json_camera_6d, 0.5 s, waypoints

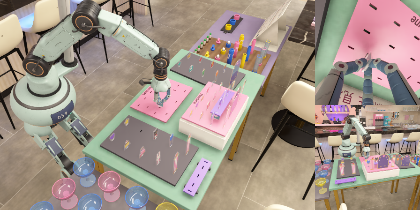R 13 -19 1415, -1 73 68, 51 -58 63, 0, tips 0 -9 146, 5 4 145, -5 4 145. Base. Camera 1019, 1 -72 -69
{"arm": {"position": [0.013, -0.019, 1.415], "rotation": [-0.858, -0.358, 0.368, 0.513, -0.579, 0.634], "gripper": 0.000, "thumb": [0.000, -0.009, 0.146], "index": [0.005, 0.004, 0.145], "middle": [-0.005, 0.004, 0.145]}, "base": [0.000, 0.000, 0.000]}

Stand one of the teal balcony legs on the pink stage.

{"arm": {"position": [0.013, -0.010, 1.423], "rotation": [-0.858, -0.358, 0.368, 0.513, -0.578, 0.634], "gripper": 0.038, "thumb": [0.000, 0.019, 0.126], "index": [-0.028, -0.016, 0.112], "middle": [0.027, -0.016, 0.113]}, "base": [0.000, 0.000, 0.000]}
